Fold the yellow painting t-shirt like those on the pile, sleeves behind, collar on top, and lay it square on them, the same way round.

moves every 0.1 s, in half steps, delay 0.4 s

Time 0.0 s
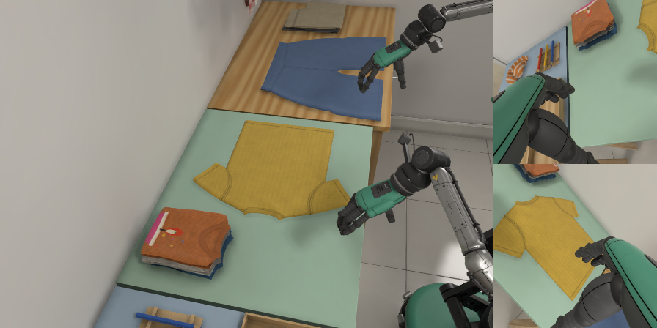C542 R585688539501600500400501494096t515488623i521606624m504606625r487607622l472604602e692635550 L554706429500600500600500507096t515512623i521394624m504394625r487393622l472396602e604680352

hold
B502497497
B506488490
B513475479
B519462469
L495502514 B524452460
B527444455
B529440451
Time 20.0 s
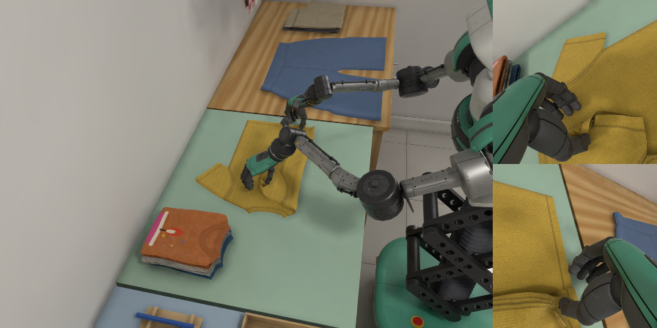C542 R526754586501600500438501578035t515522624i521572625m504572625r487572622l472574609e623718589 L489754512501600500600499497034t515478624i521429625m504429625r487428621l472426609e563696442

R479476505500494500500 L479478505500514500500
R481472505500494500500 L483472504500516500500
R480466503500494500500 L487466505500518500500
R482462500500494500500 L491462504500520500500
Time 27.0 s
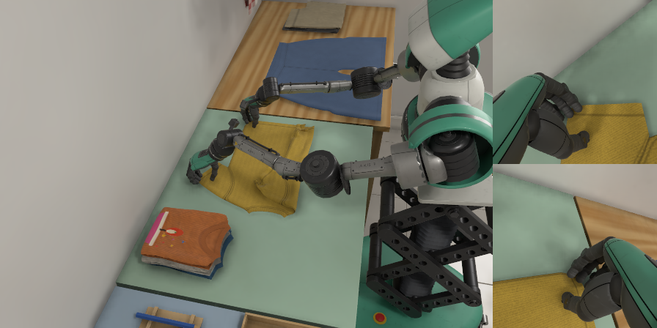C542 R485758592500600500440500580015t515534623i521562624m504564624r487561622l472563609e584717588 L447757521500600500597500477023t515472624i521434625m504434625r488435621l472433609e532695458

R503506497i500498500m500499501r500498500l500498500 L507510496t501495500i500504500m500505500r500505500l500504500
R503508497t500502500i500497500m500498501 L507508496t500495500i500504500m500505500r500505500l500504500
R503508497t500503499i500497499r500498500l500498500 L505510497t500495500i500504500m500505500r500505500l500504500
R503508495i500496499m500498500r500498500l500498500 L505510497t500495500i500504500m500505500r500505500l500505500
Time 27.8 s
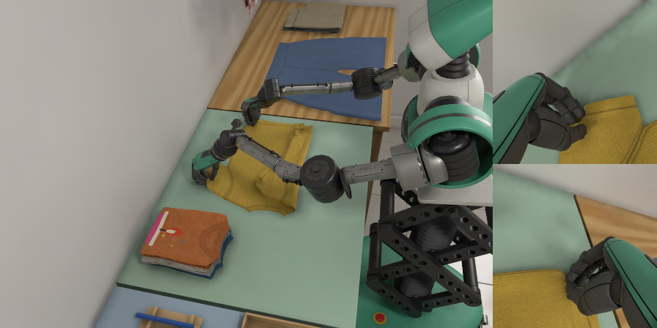C542 R486758591499600500440499580000t516545620i521555623m504558623r487557622l472559609e585718588 L449757521500600500597500477003t514462625i521443625m504446625r487447622l472444609e532696455

Ri499496499 Lt500498499i499506499m500503499
Rt501503499m500499500l500498500 L499510496t501490497i499502499
Rt501503499 Lt501483496i499504498m500504498
Rt501504499i500496499m500500501 Lt502477493i499507497m500505497
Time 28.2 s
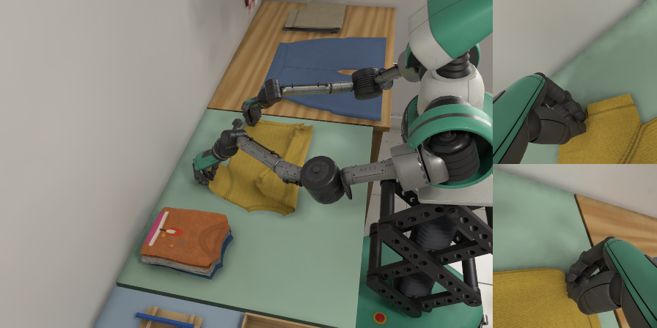C542 R487758590499600500440499580000t515545620i521555624m504556623r487556622l472558609e585718588 L449757521500600500597500477000t515460626i522448626m504448626r487452622l472450609e532696454

Rr500499500 Lt502477492i499507497m500507497
Rm500500501
R500510500t502505498m500499500l500499500
R500510500500498498500i500495498r500499500 L499508496i500507497
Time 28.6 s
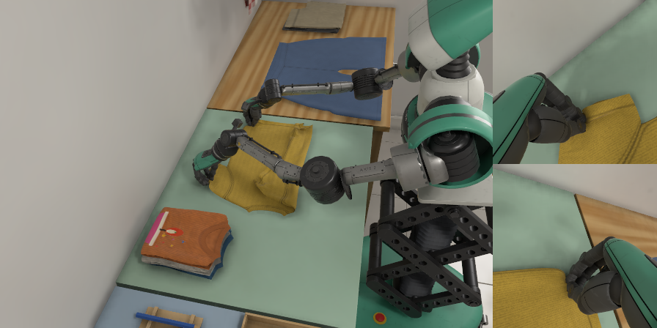C542 R487758590499600500440499580000t515545621i520555624m504555623r487554622l472556609e585718588 L449757521500600500597500477000t514459626i521451625m504449626r487453622l472451609e532696454

R500506500500494498500 L499502496
R502502500499490496500i500495499 L499492496t503478492
R502498500500488498500 L501484498
R502494500498486499500 L504476499
R504492499498484500500t501506498 L508472498
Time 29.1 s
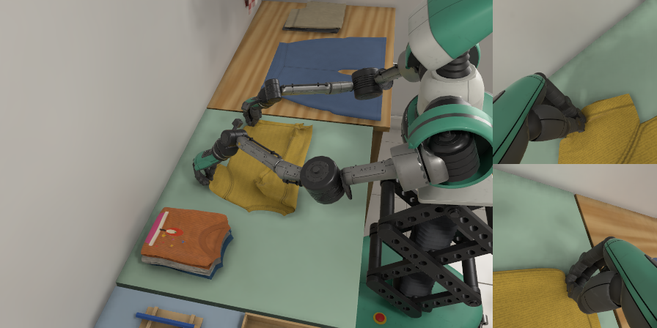C542 R486758590500600500439499579000t515545621i521554624m504554623r487553622l472555609e585718588 L450757521500600500597500477000t514458626i521452625m503449626r487453622l472451609e532696454

R504488501500482500500m500499500r500499500l500499500 L510468498
R504486499500480500500 L514468497
R506486501500480500500i499494498 L517468496
R508488500500480500500t500493504i500500501m500501502r500497500l501498500 L521468495
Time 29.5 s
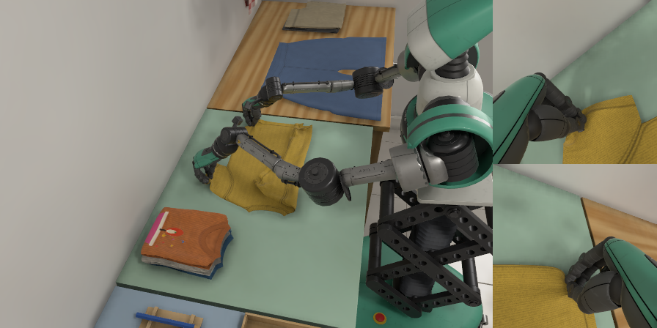C542 R487757590501600500431501572000t515546621i521554625m504554623r487553622l472555609e587718590 L450752520500600500597500477000t513457626i521451625m503449627r487453622l472451609e531695451

R506492499500486500500t500496504i500497501m500498502r500495500l501495500 L517478496
R502494500t500498502i500496500m500497501
Rt501504500i500494499m500495500l500497500
Rt501506500i500494499m500495500
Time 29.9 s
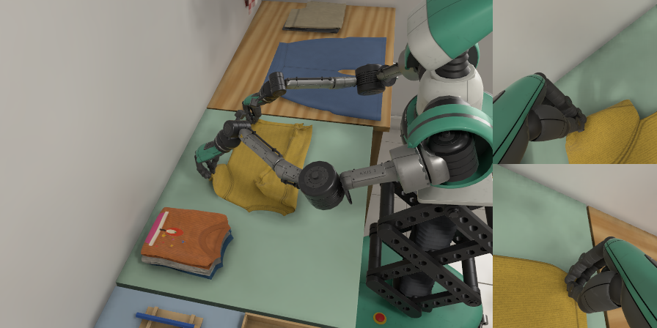C542 R488755590501600500422501563000t515544622i521554625m504554624r487551622l472553609e590717594 L453746520500600500597500477000t513457626i521451625m503449627r487453622l472451609e530694447

Rm500495500 L500498500
Rt501505498m500498499
Rt501515495i499491497m500495498
Rt502521493i498489496m500493497
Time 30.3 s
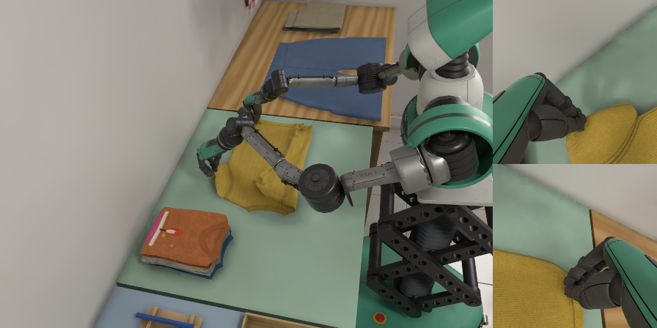C542 R488754590501600500421501561000t515542625i522552626m504550626r487547622l472549609e590717594 L454745519500600500597500477000t513457625i521451625m503449627r487453622l472451609e530694446

Rt503521492i498489495
Rt503520493
R500498500t503513496i499495498m501499498r500505500l499504501
R500496498500502500500t502494500i500508501m500510500r500512501l498515501
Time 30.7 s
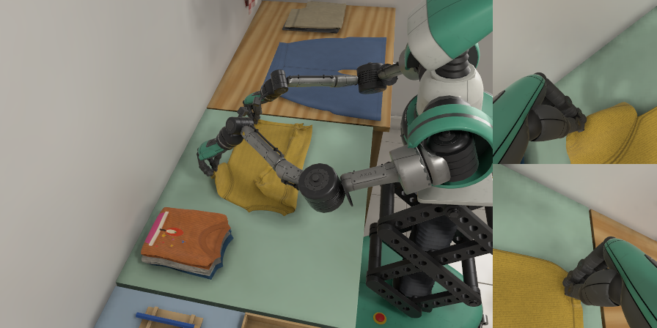C542 R488754590501600500421501561000t514543625i522549625m504548626r487547622l472549609e590717594 L455745519500600500597500477000t513457625i521451625m503449627r487453622l472451609e530694446

R500494498500504500500t502483500i501519500m500524501r499521501l499523501
R500494498500506500500t501480500i500520500m499521500r500522501l501522499
R501492498500508500500t500481499i499515499m501512499r501514499l502513499
R501490498500510500500m501505498r501507498
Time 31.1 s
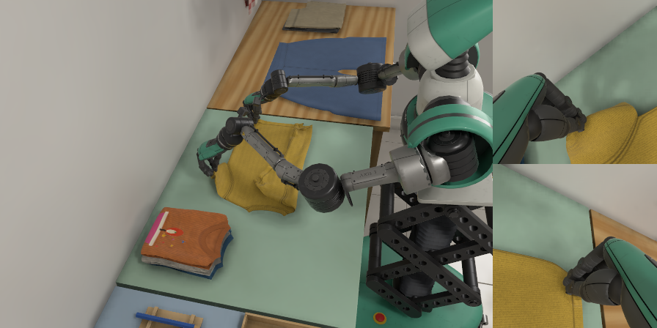C542 R488754590501600500421501561000t514544625i522553626m504552626r487552622l471554610e590717594 L455745519500600500597500477000t513457625i521451625m503449627r487453622l472451609e530694446

R500490498500508502500m501502499r500502499
R500490500500508502500
R500492500500508500500
R500492498500508500500
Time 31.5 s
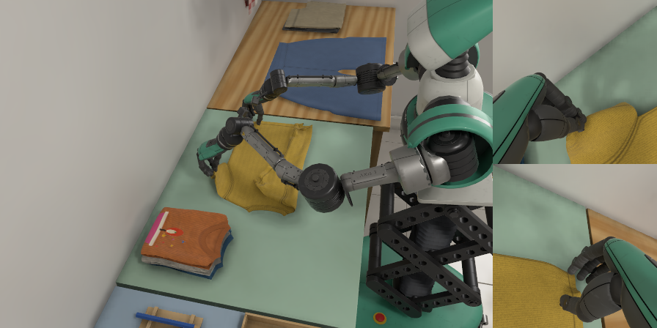C542 R488752590500600500425501566036t515522624i521573625m504572625r488573622l472576610e589717593 L455745519500600500597500477000t513457625i521451625m503449627r487453622l472451609e530694446

R500494498500506500500
R500494498500504500500
R500496500
R500498500500502500500
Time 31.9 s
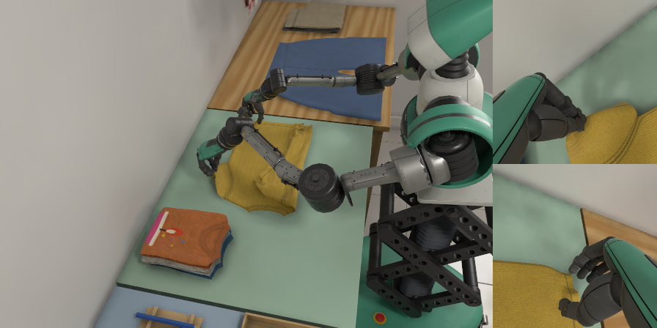C542 R488750590500600500428500570038t515521624i521573625m504573625r487574622l472576610e588717593 L455745519500600500597500477000t513457625i521451625m503449627r487453622l472451609e530694446

hold
hold
R500504500t500501500r500497500l500498500
R500508500500502500500t500506500i500497500m500499500
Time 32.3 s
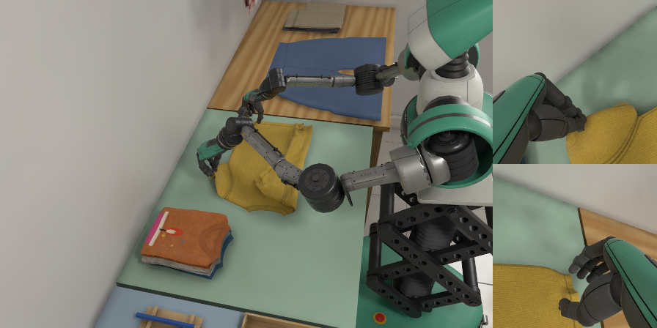C542 R488750590500600500430500571038t515521624i521573625m504573625r487574622l472576610e587717592 L455745519500600500597500477000t513457625i521451625m503449627r487453622l472451609e530694446

R500512500500504500500t500502500i500498500r500498500l500500499
R500514500500504500500t500504500i500498500l500499500
R500518500500504500500t500508498i500495499m500497499l500499500
R500518500502504500500t500499500i500499500m500499500
R500514500502504500500i500501501
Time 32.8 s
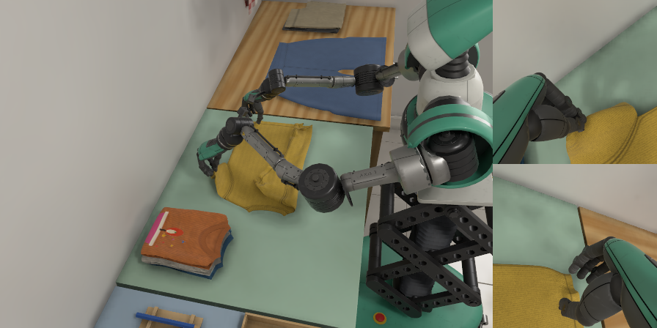C542 R488751590500600500430500572034t515524624i521572625m504573625r487571622l472574610e587717592 L455745519500600500597500477000t513457625i521451625m503449627r487453622l472451609e530694446

R500510500i500503501
R500506500500502500500i500501500
hold
hold
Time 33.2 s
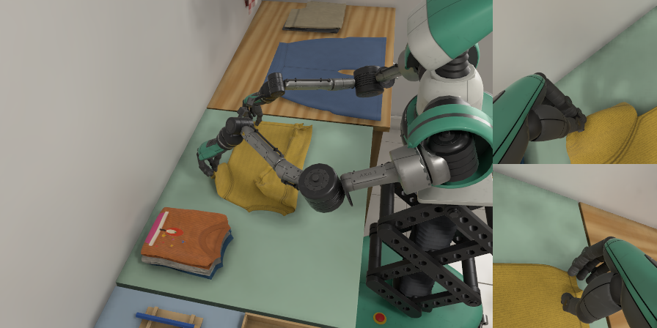C542 R488755590500600501433500574030t515525624i521570625m504571625r487571622l472573609e587718590 L455745519500600500597500477000t513457625i521451625m503449627r487453622l472451609e530694446

hold
R500500500
R500502500
R500504500
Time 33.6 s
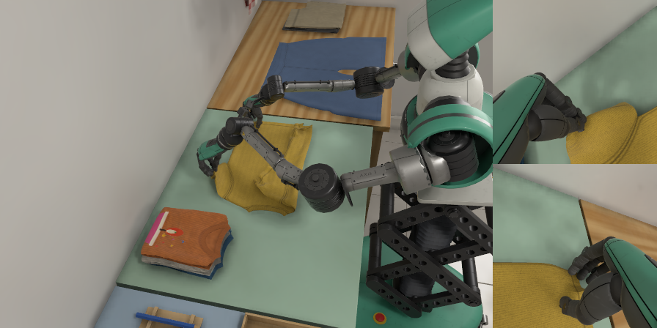C542 R487756590500600501434500575033t515523624i521570625m504571625r487571622l472573609e587718590 L455745519500600500597500477000t513457625i521451625m503449627r487453622l472451609e530694446

R502506500
R502506500
R500506500
R500506500
R500504500
R500504500
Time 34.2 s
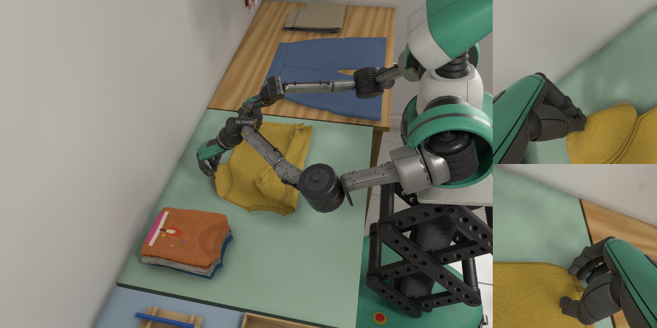C542 R488757590500600501433500575033t515523624i521570625m504571625r487571622l472573609e587718590 L455745519500600500597500477000t513457625i521451625m503449627r487453622l472451609e530694446

R500506500
Rm500500501
Rt500499501
hold
hold
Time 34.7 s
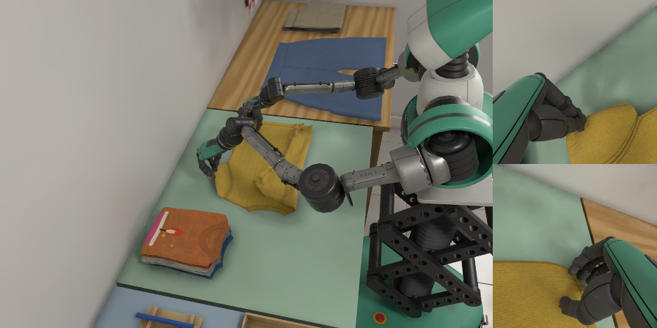C542 R487757590500600501434500575033t515523624i521570625m504570625r487571622l472573609e587718590 L455745519500600500597500477000t513457625i521451625m503449627r487453622l472451609e530694446

hold
Rt500503500i500497500m500497500r500497500l500498500
R502506500t500506500i500495500m500495500r500495500l500495500
R503506497i500495500m500495500r500495500
R503506497t500507500i500495500m500495500r500495500l500495500
R503506497t500506499i500495500m500495500r500495500l500494500
R504506499t501506499i500495500m500495500r500495500l500494500
R504506499t501506500i500495500m500495500r500494500l500494500
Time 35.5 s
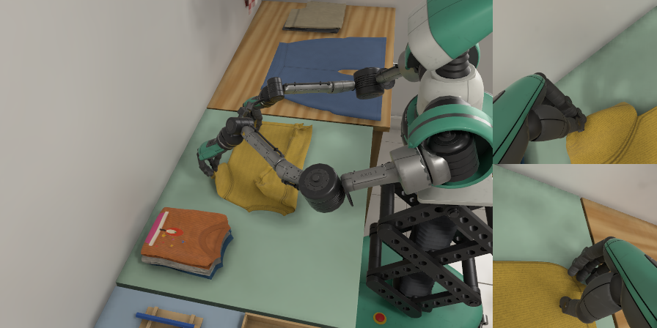C542 R488757589500600500433500575025t515526625i521566625m504566625r487567622l472569609e587718590 L455745519500600500597500477000t513457625i521451625m503449627r487453622l472451609e530694446

R504506499i500495500m500495500r500494500l500494500
R503506497t500505500i500494500m500495500r500494500l501494500
R503506497t500507500i500494500m500495500r500494500l501494500
R503506497i500494500m500495500r500494500l500494500
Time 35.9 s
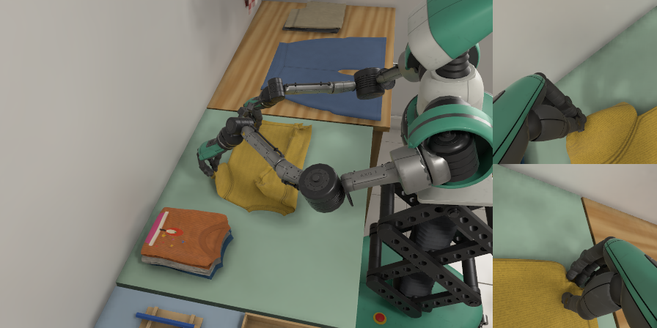C542 R488757589500600500433500575013t515532624i521560626m504560625r487560622l472562609e588719590 L455745519500600500597500477000t513457625i521451625m503449627r487453622l472451609e530694446

R504506499t500507499i500494499m500495500r500494500l500494500
R504506499t501509499i500493498m500495500r500494500l500495500
R504506499t501505499m500494499
Rt501509498i499495499m500498499
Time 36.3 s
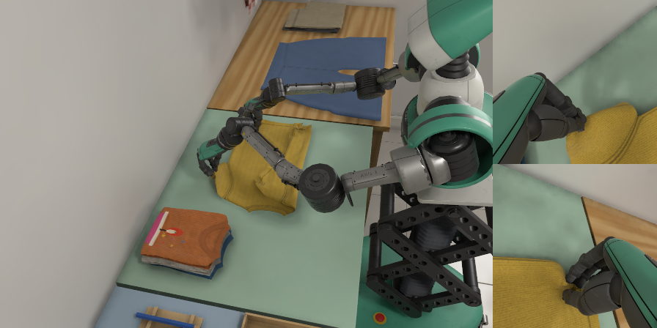C542 R489757588500600500434500575004t514536625i521554626m504555625r487554622l473555610e588719590 L455745519500600500597500477000t513457625i521451625m503449627r487453622l472451609e530694446

Rt502521492i498489496m500495497
Rt503531486i498483493m501492495
Rt504534483i498481491m501491495
Rt505533484
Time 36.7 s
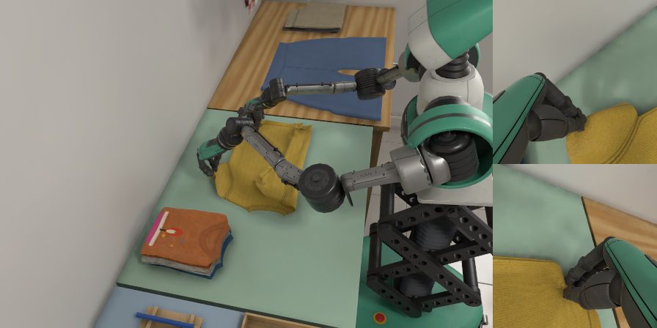C542 R489757588500600501434499575000t515537626i522552626m504551626r487547622l472550610e588719590 L455745519500600500597500477000t513457625i521451625m503449627r487453622l472451609e530694446

hold
hold
hold
hold
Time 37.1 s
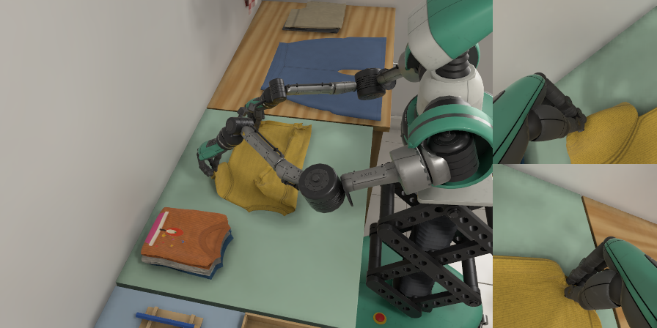C542 R489757588500600501434500575000t515540625i522553626m504551625r487547622l472549610e588719590 L455745519500600500597500477000t513457625i521451625m503449627r487453622l472451609e530694446

hold
R500502500498494500500 L510486500
R500498500498488500500 L520472499
R502492500498484500500 L530466497
R504488501500482500500 L535470493
R504486501500480500500 L541474490500500500500
R504486501500478500500 L543476490
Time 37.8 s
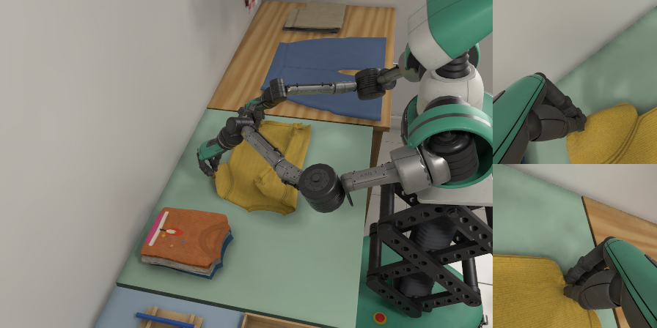C542 R489757588500600500432500573000t515540625i523553626m504551625r487547622l472549610e589719590 L456743519500600500597500477000t513457625i521451625m503449627r487453622l472451609e530694444

R506484501500476500500 L545480491
R509482502500476500500 L547484491
R509482502500474500500 L551488490
R511484502500472500500 L553490489e505500470
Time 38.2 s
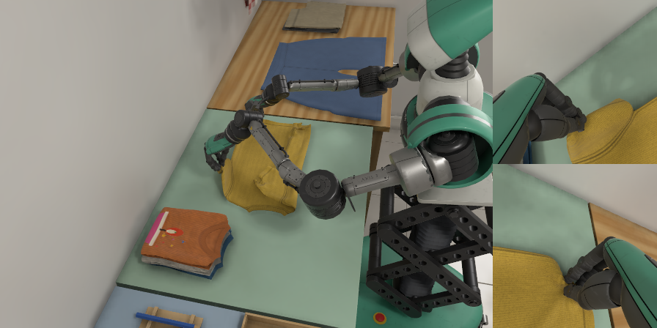C542 R490755588500600500422500562000t516540625i523553626m504551625r487547622l472549610e592718594 L464737518499600500597500477000t513457625i521451625m503449627r487453622l472451609e530694438

R515486501500470500500 L553494489e506500472
R516486500500470500500 L551498490e506502474
R516488500498470500500 L551504490
R517490502498470500500 L549508490
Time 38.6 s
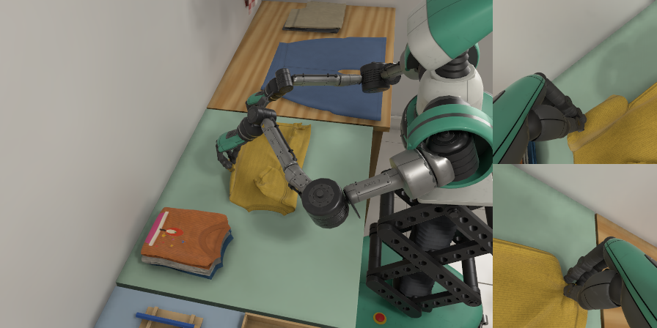C542 R491752588500600500413500549000t516540625i523553626m504550625r487547622l472549610e595717598 L473734516499600500597501477000t513457625i521451625m503449627r487453622l472451609e531695432

R519494502500470500500 L547512491
R519494502500468500500 L545516491
R517496502500468500500 L543518492
R517500504500468500500 L537520493
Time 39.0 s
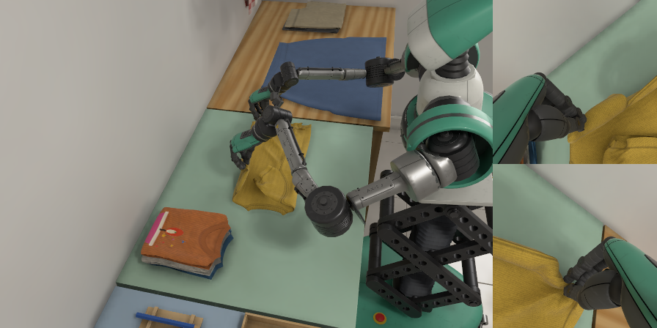C542 R494749588500600500404500530000t516540625i523553626m504550625r487547622l472549610e600715603 L483734514500600500597500477000t513457625i521451625m503449627r487453622l472451609e533696427

R517506502500470500500 L534522494
R515506501498472500500 L530522495
R510504500498482500500 L519514495
L508506498
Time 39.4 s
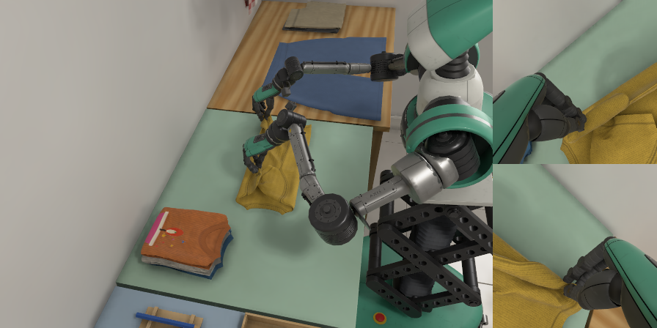C542 R498749588500600500400500508000t516541625i523553626m504550625r487547622l472549610e604712606 L492737512500600500597500477000t513457625i521451625m503449627r487453622l472451609e535699423

L500500500
hold
hold
hold
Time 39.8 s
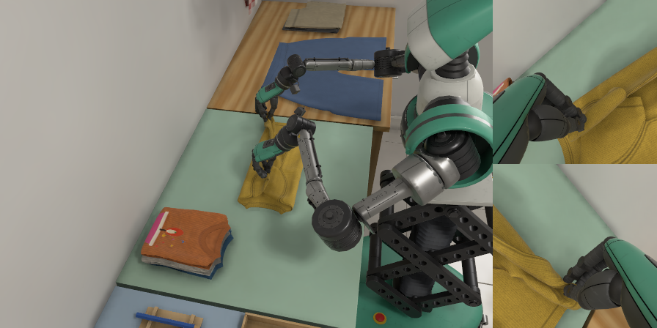C542 R501750588500600499400500491000t516541625i523553626m504550625r487547622l472549610e607711608 L497741512500600500597500477000t513457625i521451625m503449627r487453622l472451609e536700422

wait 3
R505500503502486500500 L508508498
R510502506502472500500 L516518496502500500500
R512506507502466500500 L519526495e506506490
R512510505500466500500 L516526496
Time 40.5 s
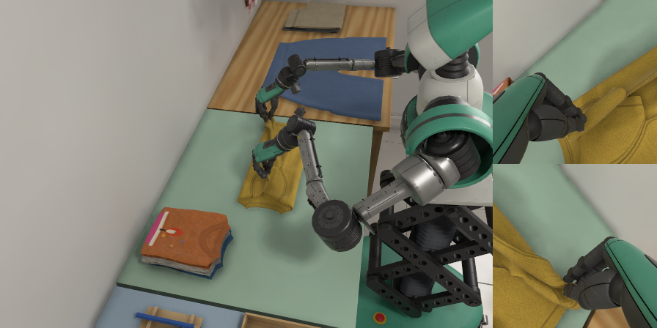C542 R500750589500600499400500492000t516541625i523553626m504550625r487547622l472549610e607711608 L497741512500600500597500477000t513457625i521451625m503449627r487453622l472451609e536700422

R509512504500470500500 L512524497
R507512504500472500500 L510524498
R507512502500474500500 L506524499
R505512503500476500500 L504522499
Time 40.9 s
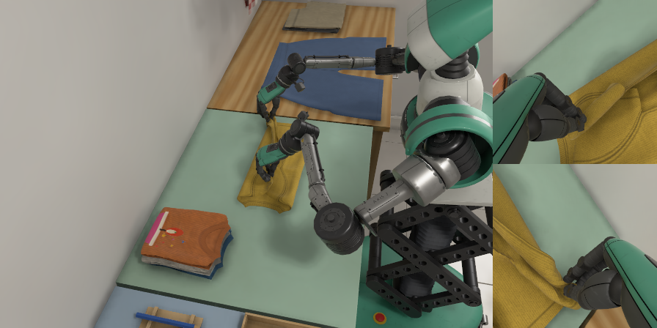C542 R503751589500600500404500471000t516541625i523553626m504550625r487547622l472549610e608709610 L500746511500600500597500477000t513457625i521451625m503449627r487453622l472451609e537702420

R503510503500478500500 L502520500
R503508503500480500500 L502518500
R502506501500488500500
L500504500
